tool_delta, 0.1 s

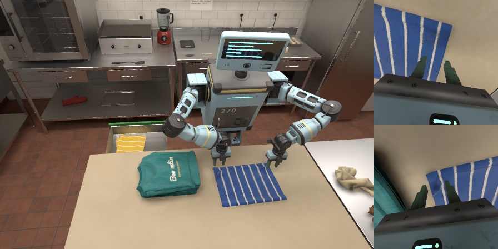R 230 1110 889, 0 100 -1, 99 0 14, 43. L 551 1096 869, 0 100 -1, 99 0 13, 43. Base. Camera 2004, 2 67 75, 100 -3 0

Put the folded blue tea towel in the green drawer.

R504516500500500499500 L461483497 B500500500
